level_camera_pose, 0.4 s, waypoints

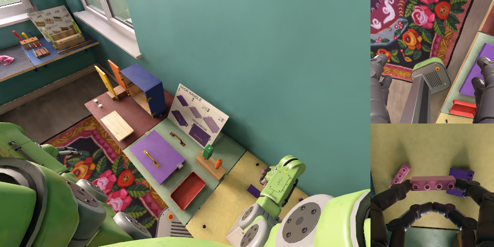R 455 874 206, -1 100 1, -61 0 -80, 56, tips 18 -34 146, 18 38 146, -18 5 139, -18 -5 139. L -531 627 206, 0 100 0, 51 0 86, 126, tips 18 74 147, 18 -74 147, -18 -74 147, -18 74 147. Base. Camera 955, 0 82 57, 100 0 0
R614718302499600501439500420056t500500500i500500500m500500500r500500500 L367657302500600500551500586126t500500500i500500500m500500500r500500500 B500500500

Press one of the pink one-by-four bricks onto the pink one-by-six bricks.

R633715265500600500433500425041t500541484i500444473m500476485r500524484
